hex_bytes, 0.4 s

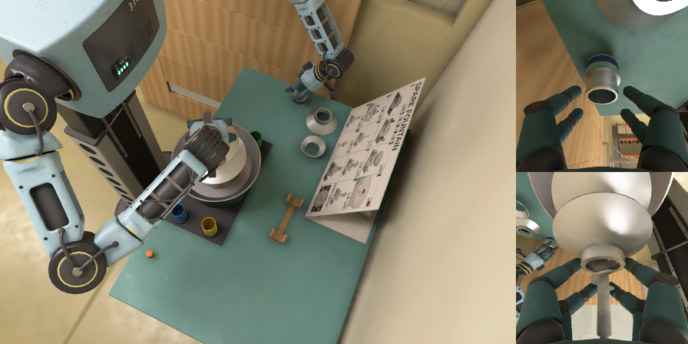R -102 846 497, -6 76 64, -100 -1 -9, 51, tips 19 -32 131, 19 35 131, -19 12 126, -19 -12 127. L 150 1082 800, -41 87 28, -56 0 -83, 56, tips 19 36 131, 19 -36 131, -19 -36 131, -19 36 131. Base. Camera 1143, 1 91 41, 100 -1 0

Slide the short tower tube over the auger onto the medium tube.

847802863800800800AC780080080080080C8008008008008008008008008008008008008007EC800800800800800800800800800800800800800800800
